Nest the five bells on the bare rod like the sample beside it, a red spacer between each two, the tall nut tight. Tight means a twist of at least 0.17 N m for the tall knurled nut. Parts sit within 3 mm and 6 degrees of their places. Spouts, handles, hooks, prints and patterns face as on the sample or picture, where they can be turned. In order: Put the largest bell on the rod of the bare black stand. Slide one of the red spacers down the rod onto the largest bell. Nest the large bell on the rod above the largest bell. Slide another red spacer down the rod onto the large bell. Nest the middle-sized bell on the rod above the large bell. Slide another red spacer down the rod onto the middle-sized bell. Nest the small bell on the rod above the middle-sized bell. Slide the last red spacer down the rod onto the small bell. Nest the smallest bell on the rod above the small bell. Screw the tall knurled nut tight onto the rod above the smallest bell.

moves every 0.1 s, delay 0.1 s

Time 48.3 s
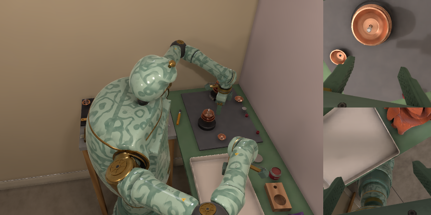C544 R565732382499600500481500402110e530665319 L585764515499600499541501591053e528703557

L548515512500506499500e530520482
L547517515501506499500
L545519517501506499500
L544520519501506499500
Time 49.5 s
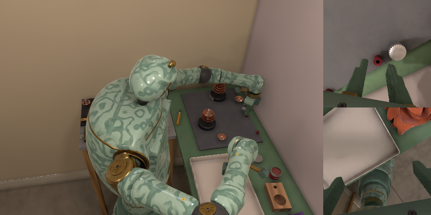C544 R565732382499600500481500402110e530665319 L625785530500600499558501581030e553719533

L500507500
L500514501
L500514500
L500510500
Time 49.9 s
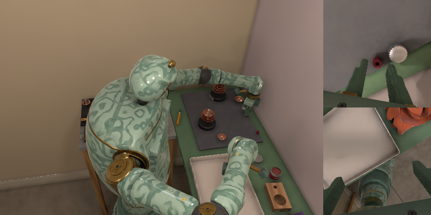C544 R565732382499600500481500402110e530665319 L625789530500600499558501581030e554721531

L499505500
hold
hold
L500499500500500500480
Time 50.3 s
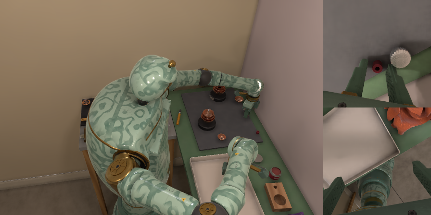C544 R565732382499600500481500402110e530665319 L625791530500600499558501581030e554721531

hold
hold
hold
L499498500
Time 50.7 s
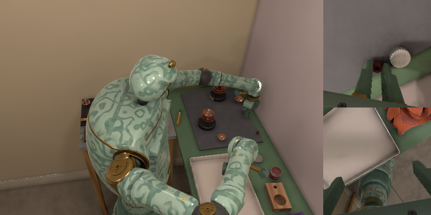C544 R565732382499600500481500402110e530665319 L625791530500600499558501581015e554721531

L497488499
L493476499
L483467496
L472464492
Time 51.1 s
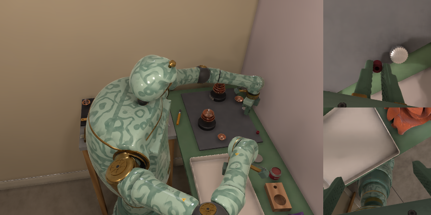C544 R565732382499600500481500402110e530665319 L620780529501600500558500581015e550718537

L463466490500497501500
L459469488499495501500
L456473487499492501500
L454475487499489501500
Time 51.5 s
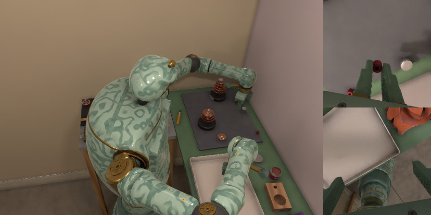C544 R565732382499600500481500402110e530665319 L606769525501600500553500585015e537709551

L453477487499488502500
L453479486499489502500
L452481486499490501500
L451483486500493501500
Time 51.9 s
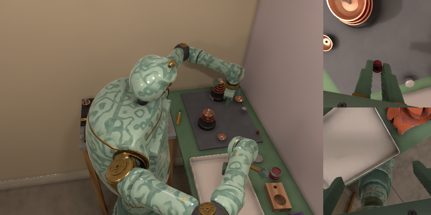C544 R565732382499600500481500402110e530665319 L584759519501600500537500593015e525698559

L451487486500496501500
L454492487
L465500490
L478507494499500501500
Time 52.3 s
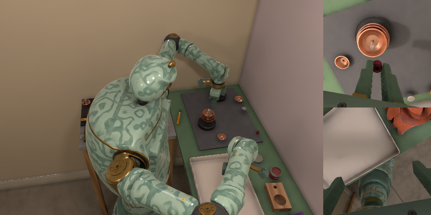C544 R565732382499600500481500402110e530665319 L567757515500600500535500594014e514688562

L490507497
hold
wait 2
L500500500
L500502500
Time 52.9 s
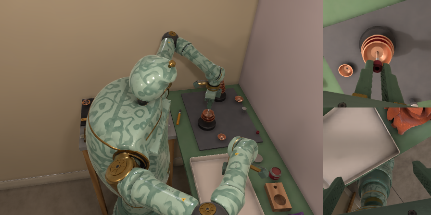C544 R565732382499600500481500402110e530665319 L565759514500600499535501594014e513687562

L499504500
L499504500
L500504500
L500504500
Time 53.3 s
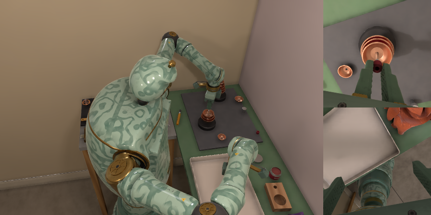C544 R565732382499600500481500402110e530665319 L565760514500600499535501594014e513688562

L500503500
hold
hold
L499500500
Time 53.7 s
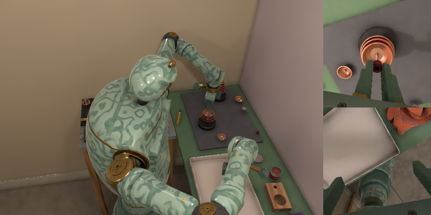C544 R565732382499600500481500402110e530665319 L565761514500600499535501594014e513688562

hold
L499504500
L500511500
L500518500
L500521500
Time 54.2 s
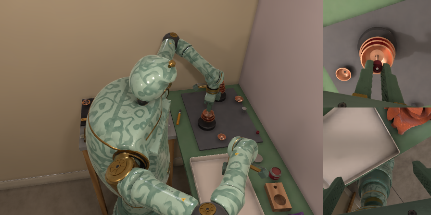C544 R565732382499600500481500402110e530665319 L565766515499600499535501594014e515690562

L500518500
L500513500
L499507500500500500510
L499503499500500500505
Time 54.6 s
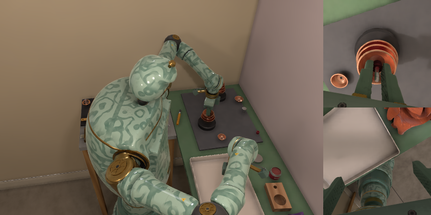C544 R565732382499600500481500402110e530665319 L565772515499600499535501594024e516692562

hold
hold
hold
hold
L500492500
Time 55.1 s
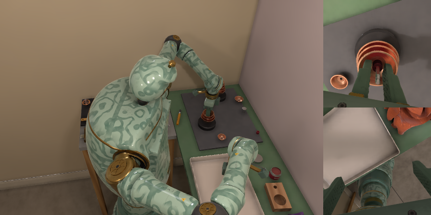C544 R565732382499600500481500402110e530665319 L565772514499600499535501594019e516692562

L500479501
L501464502500499499500
L504453503499498499500
L510450508499496498540
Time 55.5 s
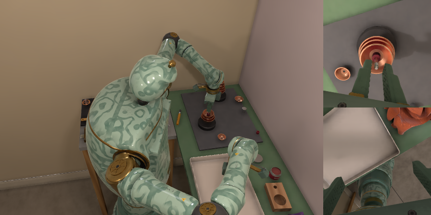C544 R565732382499600500481500402110e530665319 L567756515501600499533501594019e513687562

L518453516499494497540
L527465525499493496540e498500500
L535483533499493496517
L539501536499493496500
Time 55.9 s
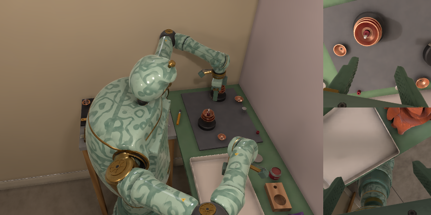C544 R565732382500600500481500402110e530665319 L579744526507600497524501597066e511686562

L540514537500492496500
L538523536500492495500
L537527534500493495500
L536530533500493495500
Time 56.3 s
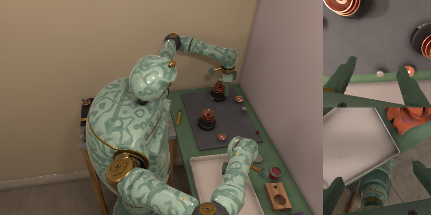C544 R565732382500600500481500402110e530665319 L596754540512599497513501599066e518691561

L535533532500492495500
L534535532501492494500
L533536531501493494500
L532537530501493495500
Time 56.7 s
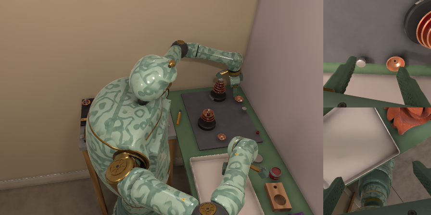C544 R565732382500600500481500402110e530665319 L610768553519598498502501600066e527701558

L531538529501492495500
L526536525501493495500
L519530519502495496500
L511521512502497497500
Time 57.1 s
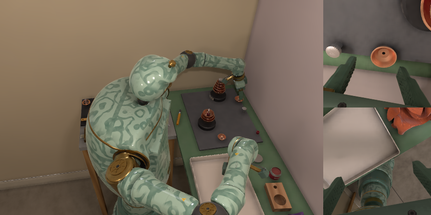C544 R565732382499600500481500402110e530665319 L620781561524597500494501600066e536711551

hold
hold
hold
L500509501
